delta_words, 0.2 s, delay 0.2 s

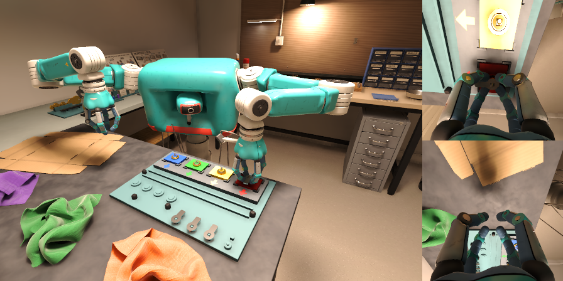R -352 279 646, -1 100 0, 97 1 25, 23, tips 0 -19 123, 19 0 123, 0 18 123, -19 0 124. L 99 374 499, 1 100 -2, -33 2 94, 19, tips 0 15 123, 16 0 123, 0 -17 123, -16 0 123. Base. Camera 1221, -1 46 89, 100 3 0

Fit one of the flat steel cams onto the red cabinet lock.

R right 0 open 1t500500500i500500500m500500500r499500500 L left 1 up 2 tipaway 0 close 15t500490495i486498493m499516491r514498493 B500500500
